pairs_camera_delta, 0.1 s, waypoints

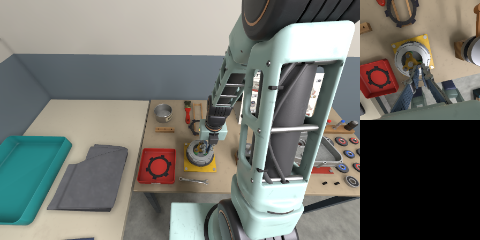R 122 133 708, 0 64 77, 100 2 -1, 9. Base. Camera 752, 0 -63 -77

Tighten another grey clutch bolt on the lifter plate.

position x=+0 y=+0 z=+0 rotation rx=-0.2 ry=-0.4 rz=-0.4 grip=-2 | base forward=+0 left=-1 turn_left=+0.0
